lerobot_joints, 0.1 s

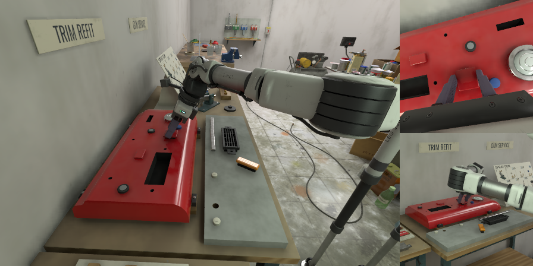R joints -36 98 95 91 106 71 -63, 890 -85 941, 47 3 -88, 5 -100 0, 43. Torso joints 634. Base. Camera 752 481 1275, 6 -86 -51, -100 -8 3
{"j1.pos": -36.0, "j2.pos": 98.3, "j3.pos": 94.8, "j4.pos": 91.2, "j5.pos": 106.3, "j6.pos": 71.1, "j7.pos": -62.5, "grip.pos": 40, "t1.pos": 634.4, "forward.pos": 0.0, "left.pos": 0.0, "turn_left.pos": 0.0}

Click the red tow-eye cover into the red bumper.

{"j1.pos": -36.0, "j2.pos": 98.1, "j3.pos": 95.0, "j4.pos": 91.2, "j5.pos": 106.6, "j6.pos": 70.9, "j7.pos": -62.7, "grip.pos": 30, "t1.pos": 634.3, "forward.pos": 0.0, "left.pos": 0.0, "turn_left.pos": 0.0}
